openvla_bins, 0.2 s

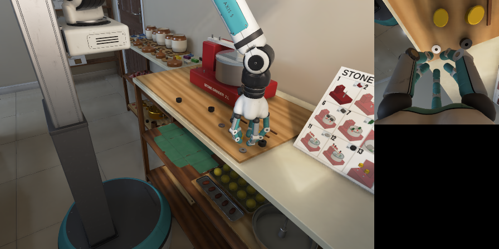R 190 41 756, 0 85 52, 69 38 -62, 33, tips 0 -25 147, 23 -7 147, 15 20 147, -15 20 146, -24 -8 146. Base. Camera 1347, 0 -85 -53

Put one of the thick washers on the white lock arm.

126 137 143 128 128 128 54 128 128 128 128 128 128 128 128 128 128 128 128 128 128 128 128 128 128
